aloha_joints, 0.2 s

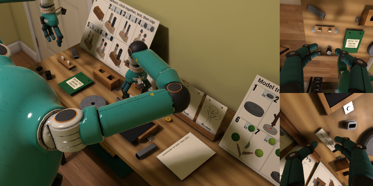R joints 117 57 -79 106 -83 83 100, 493 -84 45, -1 5 -100, -90 43 3, 45, tips 0 -32 145, 12 29 147, -12 30 147. L joints 98 106 -48 125 -67 96 -41, 392 331 162, 1 -1 -100, 0 -100 1, 45, tips 0 32 145, 12 -30 146, -12 -30 146. Torso joints 345. Base. Camera -188 -809 980, 51 52 -68, 72 -69 1
[1.718, 1.851, -0.832, 2.183, -1.170, 1.677, -0.719, 0.35, 0.000, 0.032, 0.145, 0.012, -0.030, 0.146, -0.012, -0.030, 0.146, 2.039, 1.002, -1.374, 1.844, -1.454, 1.443, 1.740, 0.35, 0.000, -0.032, 0.145, 0.012, 0.029, 0.147, -0.012, 0.030, 0.147, 0.345, 0.000, 0.000, 0.000]

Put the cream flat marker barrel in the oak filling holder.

[1.718, 1.851, -0.832, 2.182, -1.171, 1.677, -0.720, 0.36, 0.000, 0.032, 0.145, 0.012, -0.031, 0.146, -0.012, -0.031, 0.146, 2.020, 1.009, -1.356, 1.834, -1.447, 1.450, 1.484, 0.33, 0.000, -0.030, 0.145, 0.012, 0.028, 0.147, -0.012, 0.028, 0.147, 0.345, 0.000, 0.000, 0.000]
